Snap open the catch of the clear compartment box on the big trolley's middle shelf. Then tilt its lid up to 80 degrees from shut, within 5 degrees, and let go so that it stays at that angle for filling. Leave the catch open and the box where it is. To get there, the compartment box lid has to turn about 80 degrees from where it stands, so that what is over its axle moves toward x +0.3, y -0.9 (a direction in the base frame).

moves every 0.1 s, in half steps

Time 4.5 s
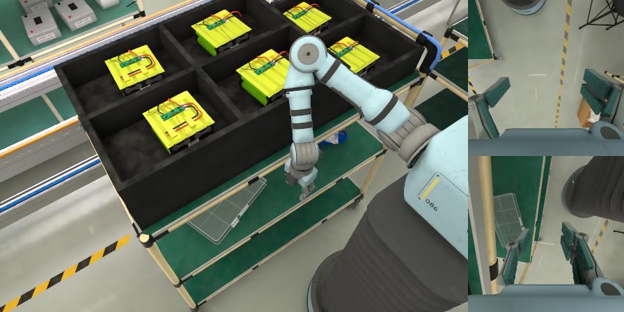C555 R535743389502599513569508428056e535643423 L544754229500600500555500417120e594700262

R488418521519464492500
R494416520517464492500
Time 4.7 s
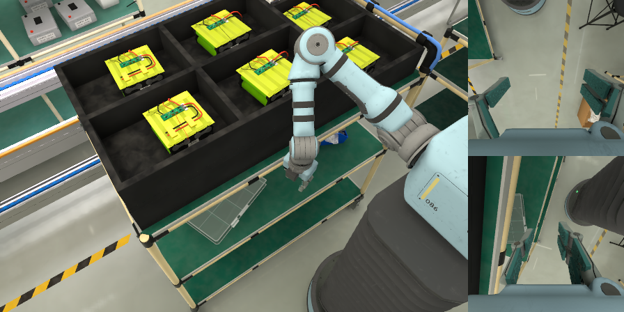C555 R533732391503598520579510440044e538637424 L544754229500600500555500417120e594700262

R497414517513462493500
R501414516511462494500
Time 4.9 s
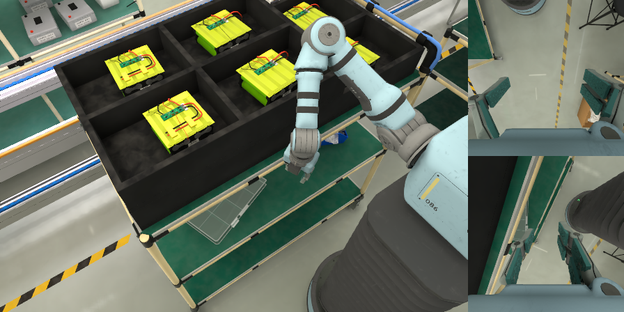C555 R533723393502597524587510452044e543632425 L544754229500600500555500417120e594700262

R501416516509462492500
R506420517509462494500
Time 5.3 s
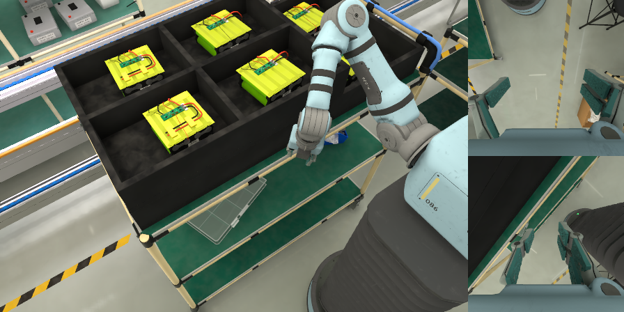C555 R534706396498596528597509478044e554624429 L544754229500600500555500417120e594700262

R513426522507460496500
R515430523507462496500
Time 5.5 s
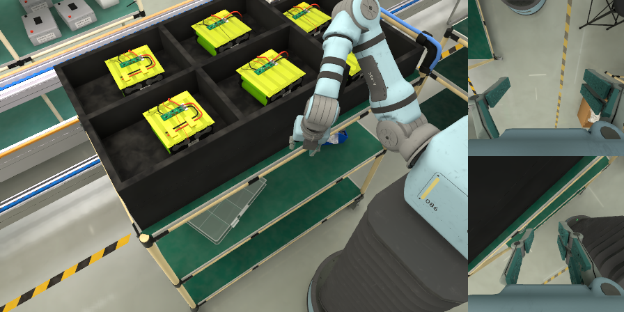C555 R536699398494595530599509492044e561622431 L544753229500600500555500417120e594700262

R516432525508462498500
R516434525506460501500
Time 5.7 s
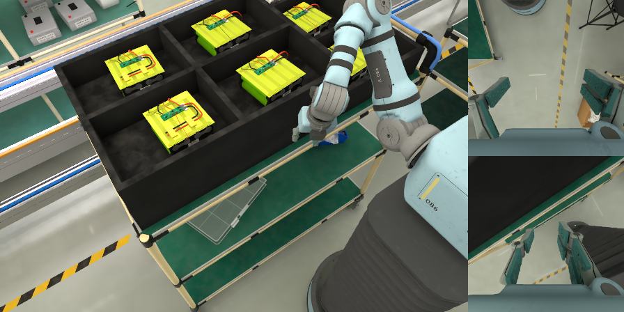C555 R537693400491595530600509502044e567621434 L544754229500600500555500417120e594700262

R518438527506460501500
R518440529507460503500
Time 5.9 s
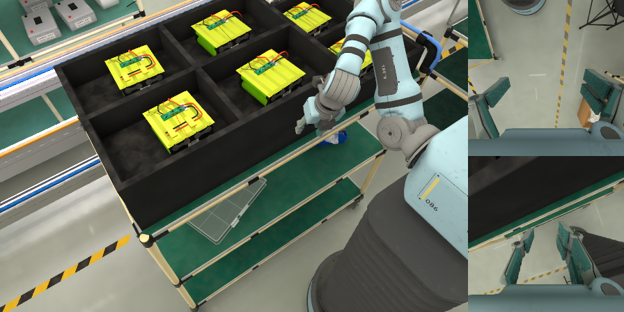C555 R539687402486594530598509517044e574622438 L544754229500600500555500417120e594700262

R518446529509462502500
R518450529509462504500
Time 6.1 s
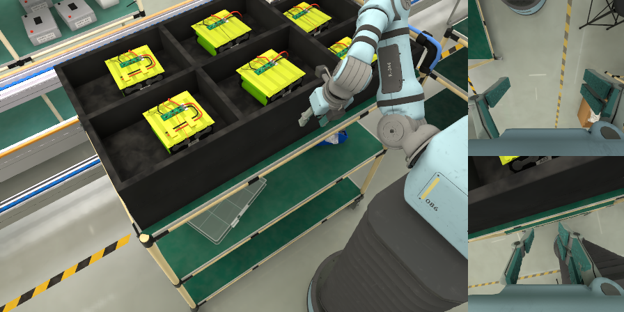C555 R541681405480594529595510531044e580623441 L544753229500600500555500417120e594700262

R518450529509462506500
R518454529510464508500
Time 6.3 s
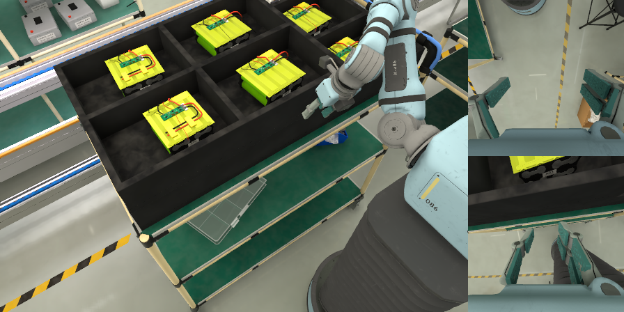C555 R543676408474592529589512544044e587625444 L544753229500600500555500417120e594700262

R519454531510464508500
R519458533510462510500
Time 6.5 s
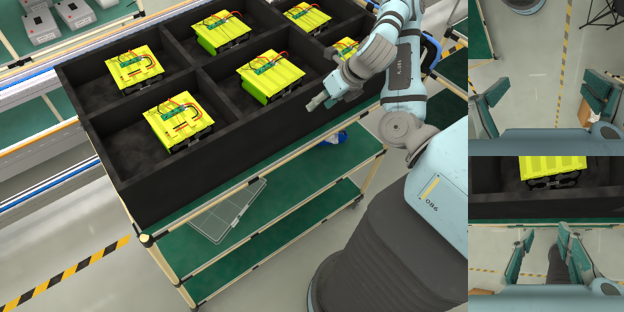C555 R545671411467590528583513555044e593629447 L544754229500600500555500417120e594700262

R519460531511462512500
R517462531511464514500
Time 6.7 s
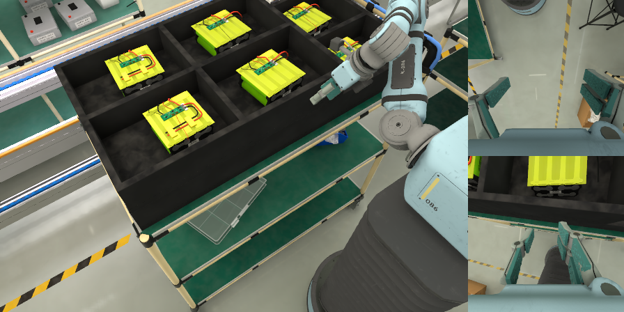C555 R547666415458587525571515569044e598634450 L544753229500600500555500417120e594700262

R517464531513466514500
R516466529514466516500
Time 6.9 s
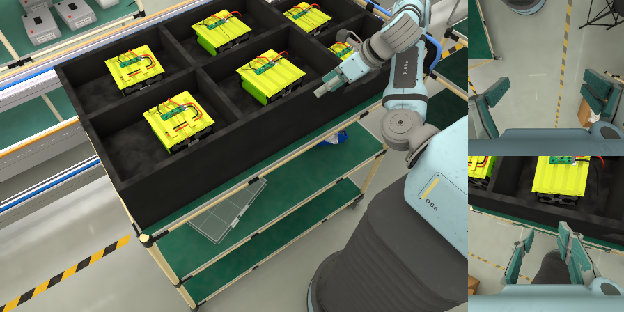C555 R549663418450584523561515578044e602639452 L544753229500600500555500417120e594700262

R516468527514468516500
R513474522511476512500
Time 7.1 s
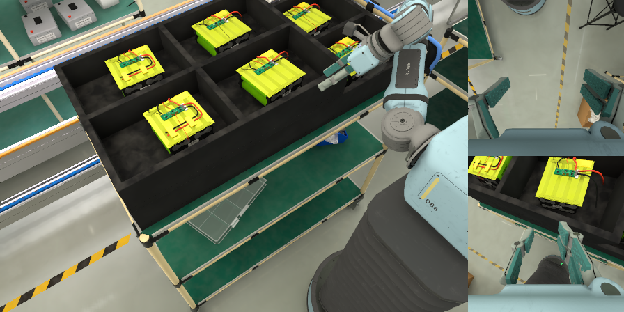C555 R551659421443580520551515585044e606644454 L544753229500600500555500417120e594700262

hold
R500498502502498502500
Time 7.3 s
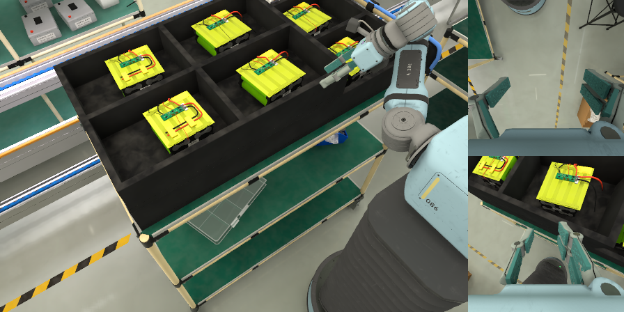C555 R551658421442579519549515586044e608646455 L544753229500600500555500417120e594700262

hold
hold
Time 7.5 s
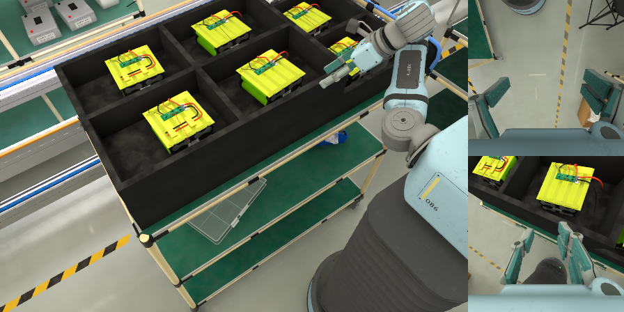C555 R551659421442579520549514586044e608646455 L544753229500600500555500417120e594700262

R500494500 L500494500
R500482502e498482500 L502482500e500484500
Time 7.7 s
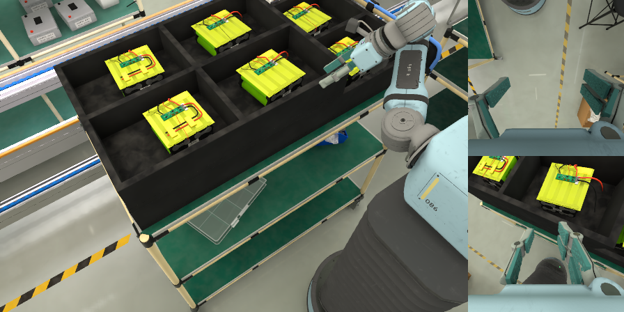C555 R551658421442579520549514586044e608646454 L544753229500600500555500417120e594700262

R500472502e497472503 L502472500e500470500
R502470500e495470503 L502470500e500466500
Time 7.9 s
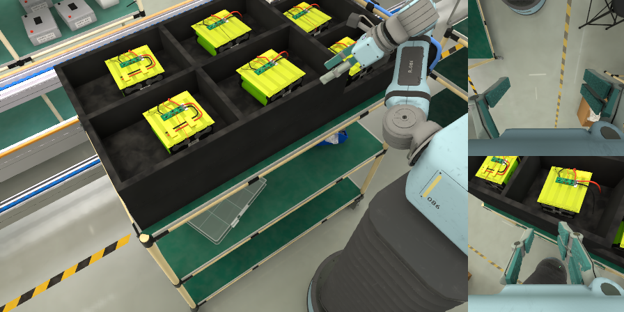C555 R551654421442579520549514586044e608643454 L544749228500600500555500417120e594698262

R502484500 L500486502
R500496500
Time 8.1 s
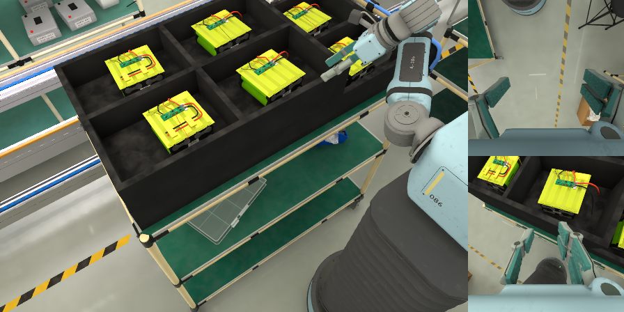C555 R551653421442579520549514586044e608641455 L544748229500600500555500417120e594695262

hold
hold
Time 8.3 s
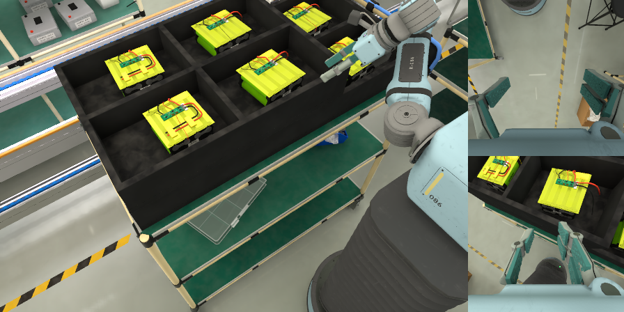C555 R551653421442579520549514586044e607641455 L544748229500600500555500417120e594695262

hold
hold
R498498500500498502500 L502498500
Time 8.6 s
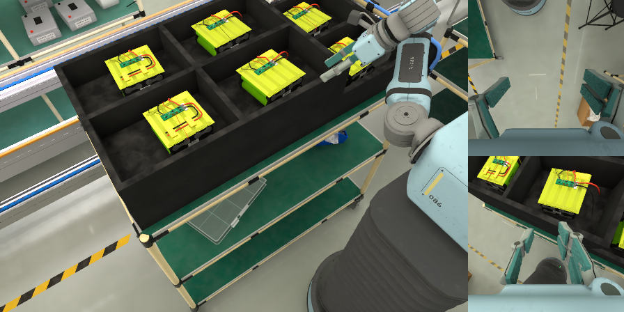C555 R551653421442579520549514586044e607641455 L544748229500600500555500417120e594695262

R487492499499494504500
R473484498498490509500
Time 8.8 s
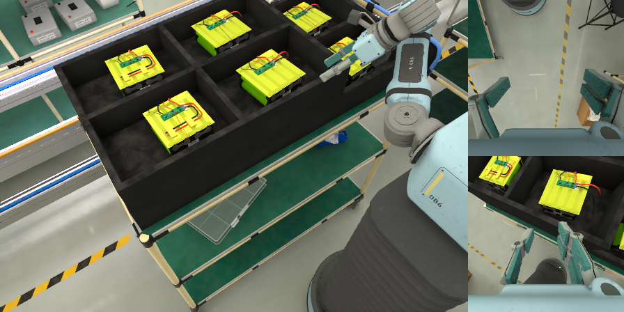C555 R550653421440578519547515587044e606642455 L544748229500600500555500417120e594696262

R456476497497484515500
R440466496497480523500
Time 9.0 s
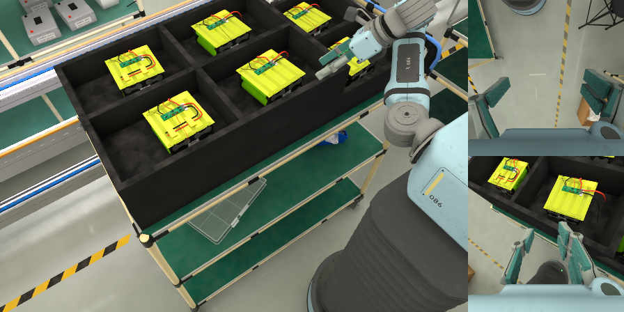C555 R546650421436575514541518589044e602643456 L544748228500600500555500417120e594696262

R427456493496476529500
R416446489495472536500
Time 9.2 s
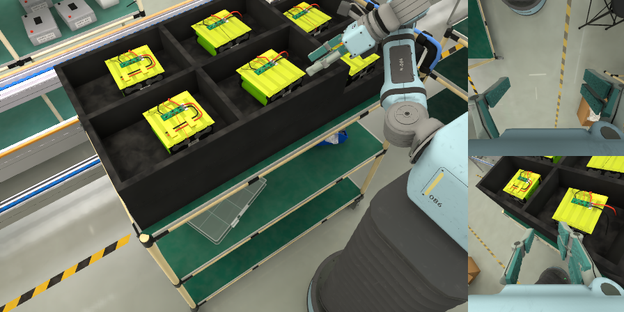C555 R541647421430571510535522591044e595646458 L544748229500600500555500417120e594696262

R407436485492470541500
R400426481491472543500
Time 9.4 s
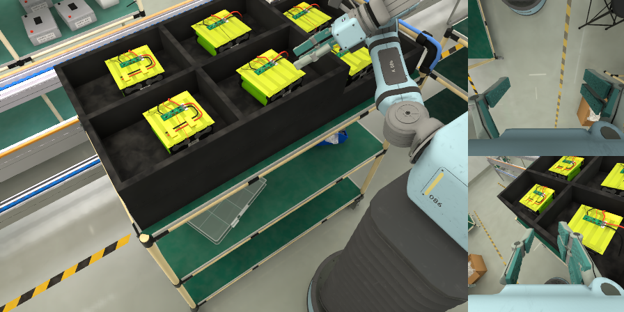C555 R529640419420559497518529594044e584651459 L544748229500600500555500417120e594696262

R397418475489474545500
R396414471490476547500
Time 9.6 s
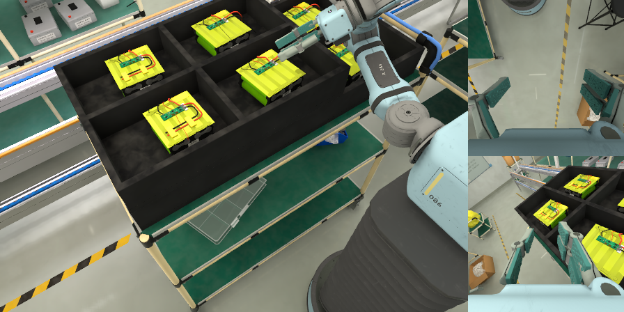C555 R518632417413547487504534594044e572655457 L544748229500600500555500417120e594696262

R396412465487480546500e352540438
R401414456486484542500e358528418
